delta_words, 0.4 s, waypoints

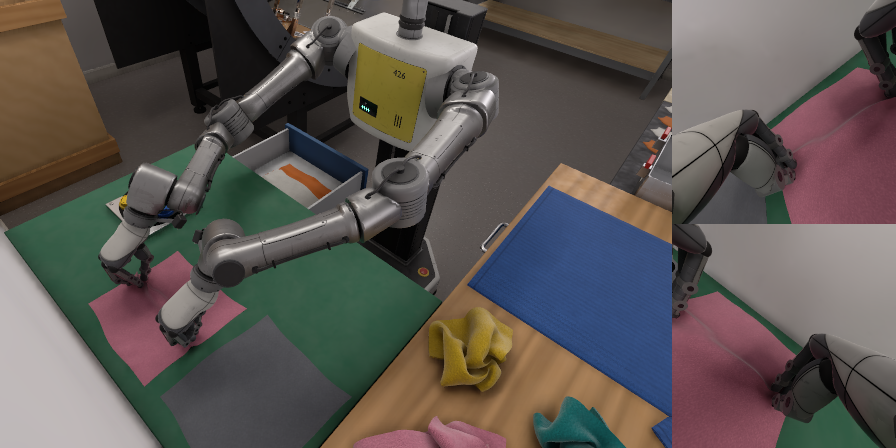R -405 757 535, -1 100 -1, -64 -1 -77, 0, tips 16 34 134, 25 49 134, 6 49 134, -11 46 60. L -258 752 406, -1 100 -1, 70 2 72, 0, tips 16 -38 133, 25 -49 134, 6 -48 134, -11 -47 60. Base. Camera 1593, 4 71 70, 100 -6 0

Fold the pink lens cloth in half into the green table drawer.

R down 1 tipaway 0t500507498i499498499m501498499r500500500 L left 2 up 8 tipaway 0 open 18t499506501i501479502m500479502r501503510 B500500500
